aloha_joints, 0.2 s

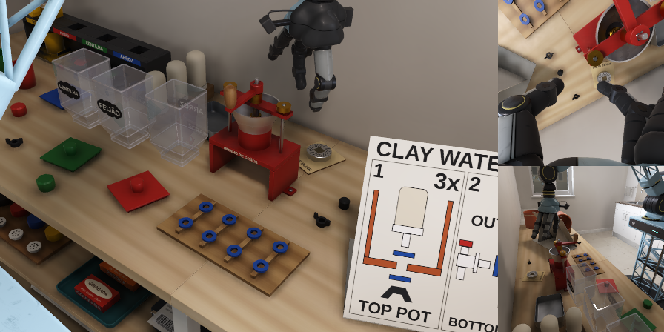R joints 4 36 8 90 -4 54 -52, 790 29 247, 2 3 -100, 56 83 3, 52, tips 0 -39 176, 30 125 157, 0 36 178, -30 121 160. Torso joints 493. Camera 22 -457 728, 62 51 -59, 64 -76 2
[0.064, 0.621, 0.133, 1.570, -0.062, 0.937, -0.901, 0.34, 0.000, -0.039, 0.176, 0.030, 0.125, 0.157, 0.000, 0.036, 0.178, -0.030, 0.121, 0.160, 0.493]

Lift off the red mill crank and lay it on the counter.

[0.041, 0.591, 0.223, 1.557, -0.130, 1.005, -1.125, 0.35, 0.000, -0.040, 0.176, 0.030, 0.126, 0.156, 0.000, 0.036, 0.178, -0.030, 0.125, 0.157, 0.493]
